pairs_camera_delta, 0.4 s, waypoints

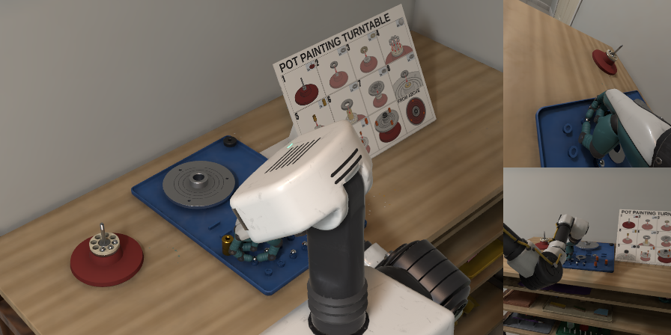R 5 189 1677, 0 79 62, -100 -1 2, 1, tips 18 34 105, 19 57 107, 6 44 71, -10 40 63, -21 39 57. Base. Camera 1930, 0 -79 -62

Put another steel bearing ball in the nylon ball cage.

position x=+0 y=-6 z=-4 grip=-1 thumb thumb_x=+0 thumb_y=+2 thumb_z=-1 index index_x=+1 index_y=-4 index_z=-1 middle middle_x=+0 middle_y=+0 middle_z=-5 ring ring_x=+0 ring_y=+1 ring_z=-4 little little_x=+0 little_y=+1 little_z=-3 | base forward=+0 left=+0 turn_left=+0.0
